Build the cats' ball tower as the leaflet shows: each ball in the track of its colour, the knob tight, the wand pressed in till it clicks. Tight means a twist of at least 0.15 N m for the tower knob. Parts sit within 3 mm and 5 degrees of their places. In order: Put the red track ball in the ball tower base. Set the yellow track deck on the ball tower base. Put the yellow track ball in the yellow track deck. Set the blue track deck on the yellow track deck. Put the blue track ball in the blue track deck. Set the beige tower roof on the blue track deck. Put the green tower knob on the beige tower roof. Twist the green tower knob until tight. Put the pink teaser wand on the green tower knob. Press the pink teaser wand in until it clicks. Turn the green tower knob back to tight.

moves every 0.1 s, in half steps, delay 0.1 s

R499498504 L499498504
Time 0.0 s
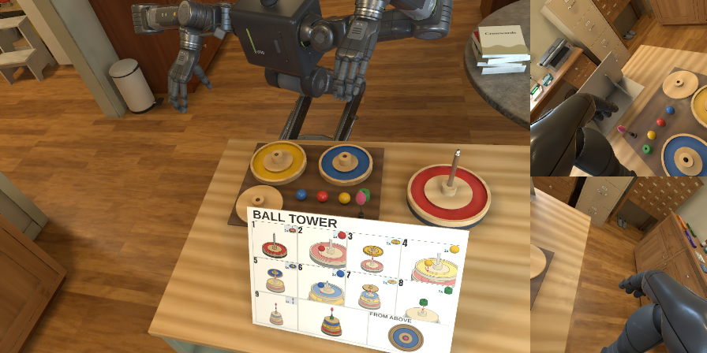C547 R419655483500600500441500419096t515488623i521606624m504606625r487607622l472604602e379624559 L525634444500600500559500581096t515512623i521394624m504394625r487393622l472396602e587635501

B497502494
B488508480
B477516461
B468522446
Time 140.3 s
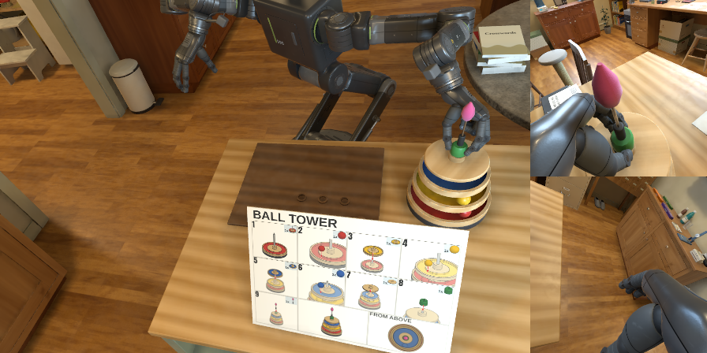C547 R419655507500600500425500434096t515488623i521606624m504606625r487607622l472604602e396624589 L582670412477589461414500551026t515474624i525434626m506433625r490460559l479460553e607650512

hold
Lr500499499l500499499
L499496504
hold
Li497515495r500499499l500499499
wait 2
L500496502500506498500
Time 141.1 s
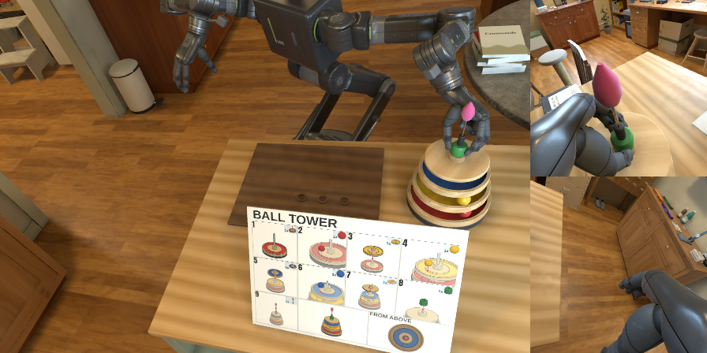C547 R419655507500600500425500434096t515488623i521606624m504606625r487607622l472604602e396624589 L582670413476589461414500552026t516474624i524434626m506433625r490458556l478458551e608650512

L500496502500512498500
L500496502500516500500
L500496502500516502500
L500496502500516500500
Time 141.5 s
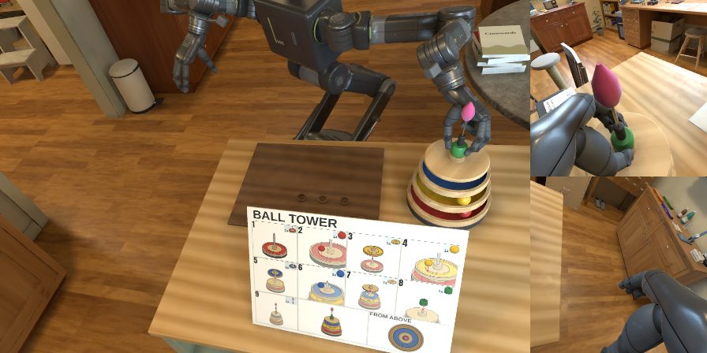C547 R419655507500600500425500434096t515488623i521606624m504606625r487607622l472604602e396624589 L582670413473589464419500559026t517474624i524434626m506434625r490458556l478458551e608650513

L500494502498516500500e503514505
L500494502498512500500
L498494502500508500500t499473491r499499500
L498496502500506500500
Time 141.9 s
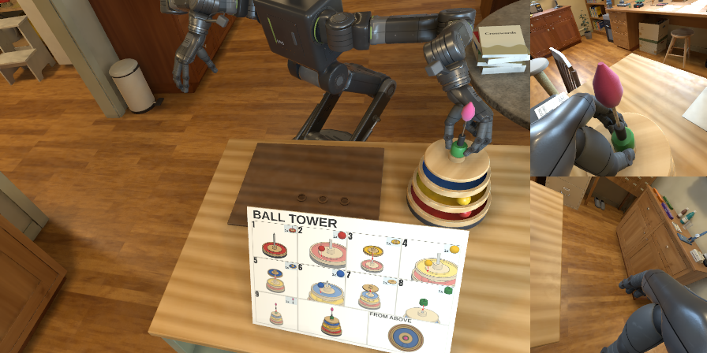C547 R419655507500600500425500434096t515488623i521606624m504606625r487607622l472604602e396624589 L582670412471589466424501565026t518475624i524434625m506434625r490458556l478458551e609652514

L498496502500506500500
L499494504500506502500
L497494504500506500500
L498496502500506500500t497473491m500511496
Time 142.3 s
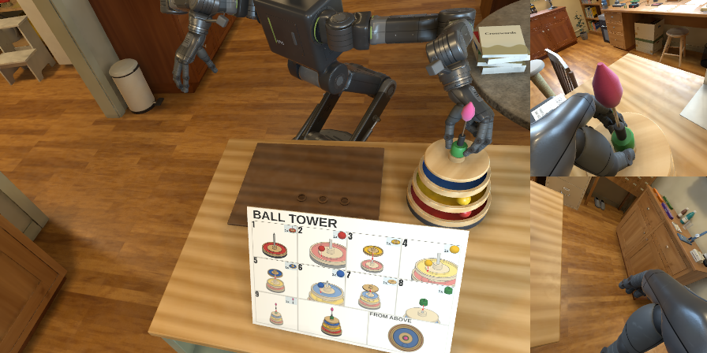C547 R419655507500600500425500434096t515488623i521606624m504606625r487607622l472604602e396624589 L582670412470589467426500568026t518475624i524434625m506434625r490457556l478458551e609652515

L499496504500500500500
L499496504
hold
hold
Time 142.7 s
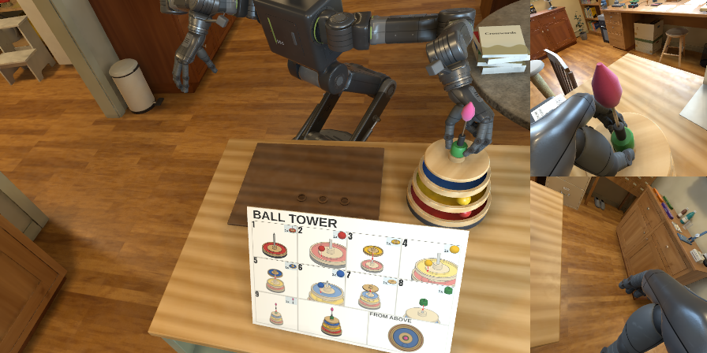C547 R419655507500600500425500434096t515488623i521606624m504606625r487607622l472604602e396624589 L582670412470589467426500567026t518475624i524434625m506434625r490457556l478458551e609652515

hold
L499496504500504500500
L500496502500508500500t496473490i498514495
L500496502500512500500
L500496502500514500500
L501496504500512500500
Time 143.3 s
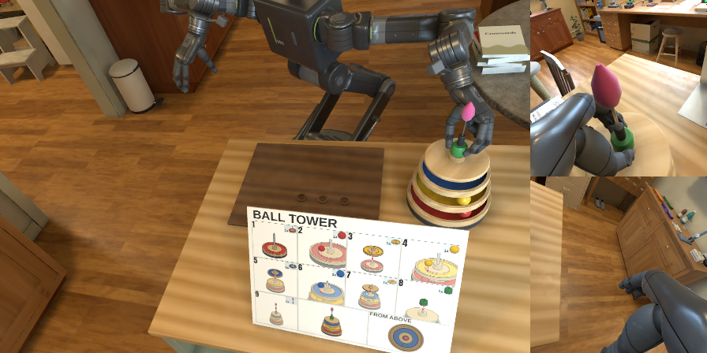C547 R419655507500600500425500434096t515488623i521606624m504606625r487607622l472604602e396624589 L582670412468589468430500571026t517475624i524434625m506434625r490457556l478458551e609652515

L501496504500512500500
hold
hold
L499496504
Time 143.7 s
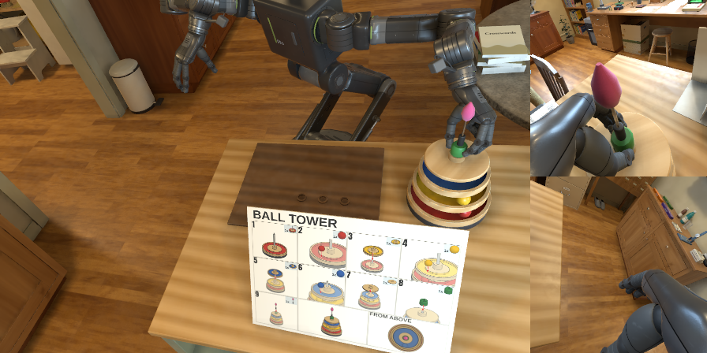C547 R419655507500600500425500434096t515488623i521606624m504606625r487607622l472604602e396624589 L582670412467589470434500575026t517475624i524434625m506434625r490457556l478458551e609653516

L500496502500500500500t495473491
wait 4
Lt497475492i499512497m500509497
Lt497488497i499506499m500504499
Lt500501500i499500500m500499500
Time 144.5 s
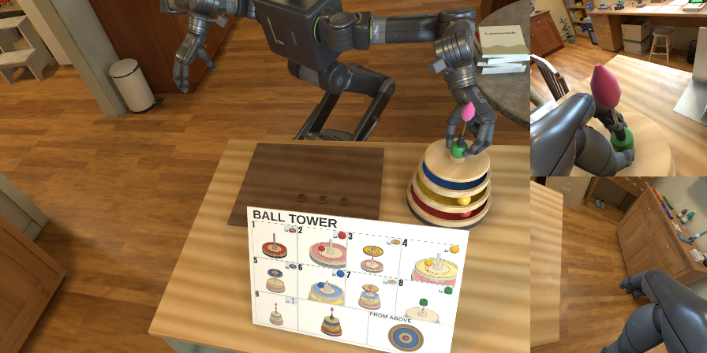C547 R419655507500600500425500434096t515488623i521606624m504606625r487607622l472604602e396624589 L582670412467590470433500574027t517475624i524434625m506434625r490457556l478458551e609653515

Li500499500
L499498504t500501500i500499500m500499500
Lt499501500i500498500m500498500
Lt499503500i500496500m500496500
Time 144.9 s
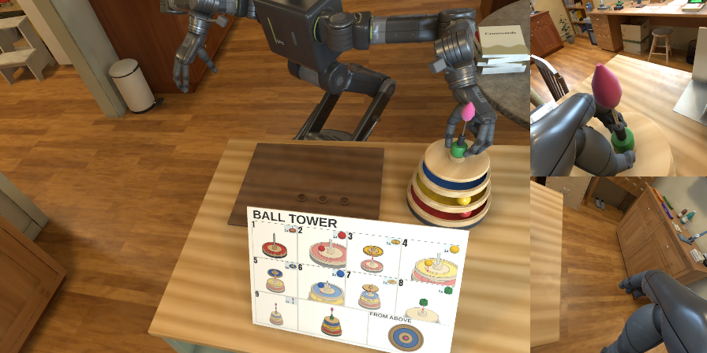C547 R419655507500600500425500434096t515488623i521606624m504606625r487607622l472604602e396624589 L582670412467589470434500575031t517478625i524431626m506431625r490457556l478458551e609653516

Lt499505500i500493500m500494500r500502504l501502503
Lt499503500i500495500r500501504l501503505
Lt499501500i500498500r500502507l500501503
Lt499500500l500501505
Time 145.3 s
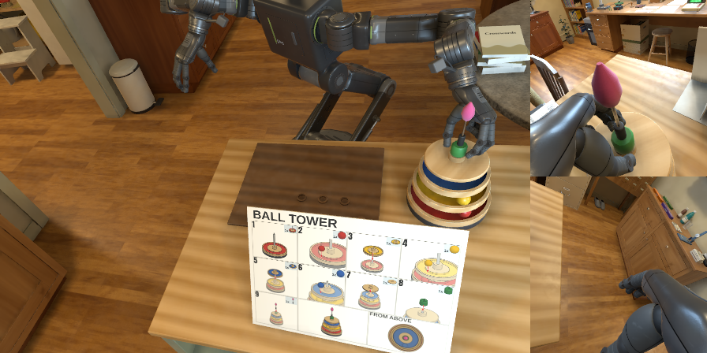C547 R419655507500600500425500434096t515488623i521606624m504606625r487607622l472604602e396624589 L582670412467589470434500575041t516481625i524426626m506426625r490459561l478460555e609653516

L505492507t499504500i500495500m500495500r500501505
L514486515r500500502l501501504
L521482522r500500502
L524480525
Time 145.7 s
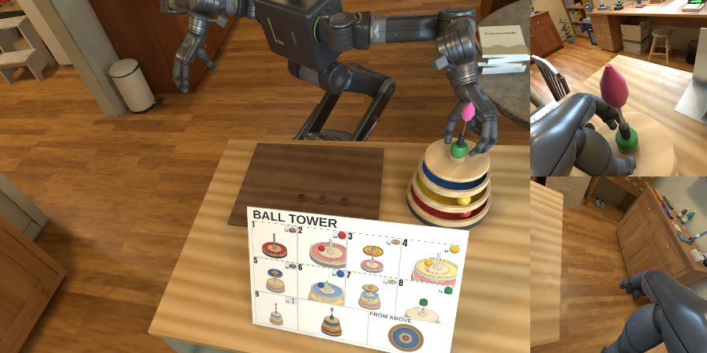C547 R419655507500600500425500434096t515488623i521606624m504606625r487607622l472604602e396624589 L585669415467589470434500575049t515485625i524421626m506421625r490460566l479461559e610653518

L529474532t500501500
L533466542
L535458553
L534450561
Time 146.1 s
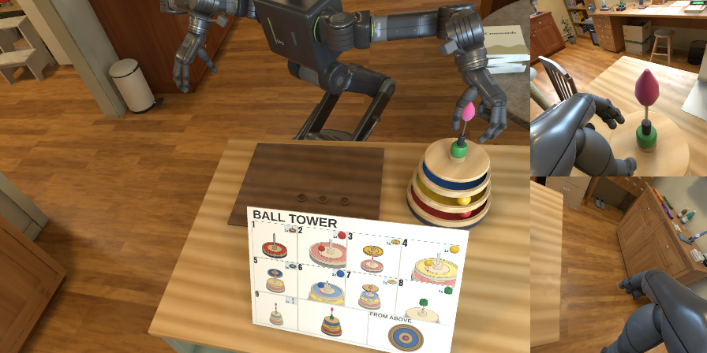C547 R419655507500600500425500434096t515488623i521606624m504606625r487607622l472604602e396624589 L591663422467589470434500575050t515486625i524421626m506421625r490460566l479461560e612652525

L529448564
L523450565
L515458555
L509468542
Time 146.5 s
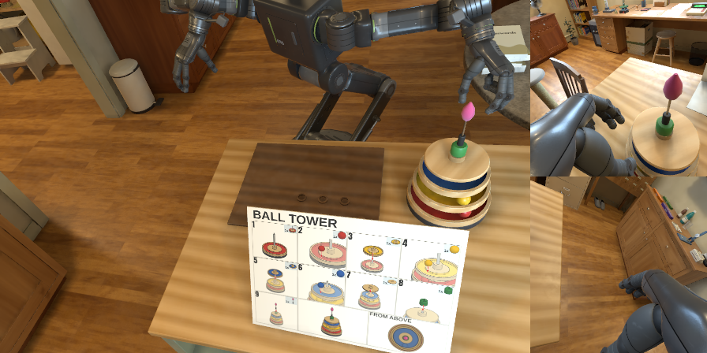C547 R419655507500600500425500434096t515488623i521606624m504606625r487607622l472604602e396624589 L596654433467589470434501575050t515486625i524421626m506421625r490460566l479461560e614651531

L504482525
hold
hold
hold
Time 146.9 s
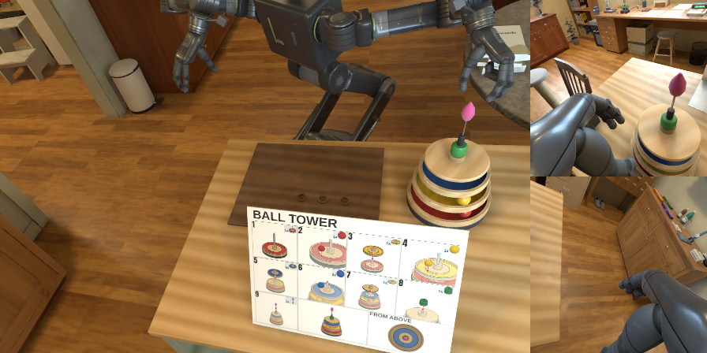C547 R419655507500600500425500434096t515488623i521606624m504606625r487607622l472604602e396624589 L597651438467589470434500575050t515486625i524421626m506421625r490460566l479461560e614651535

hold
hold
hold
hold
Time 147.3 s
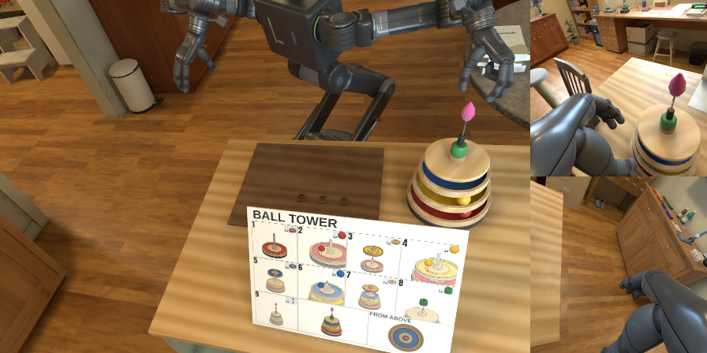C547 R419655507500600500425500434096t515488623i521606624m504606625r487607622l472604602e396624589 L597651437467589470434500575050t515486625i524421626m506421625r490460566l479461560e614651535

L498498500
hold
hold
hold
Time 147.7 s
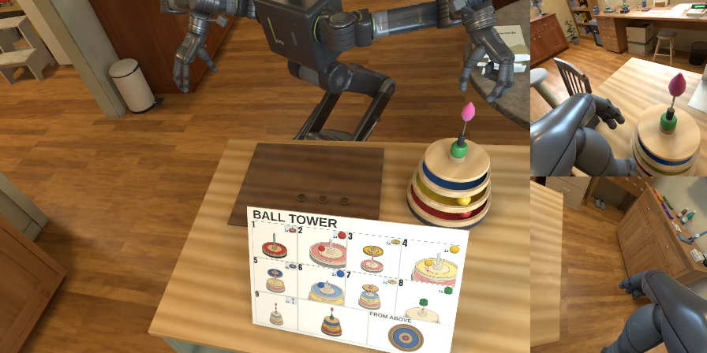C547 R419655507500600500425500434096t515488623i521606624m504606625r487607622l472604602e396624589 L597651437467589470434500575050t515486625i524421626m506421625r490460566l479461560e614651535

done
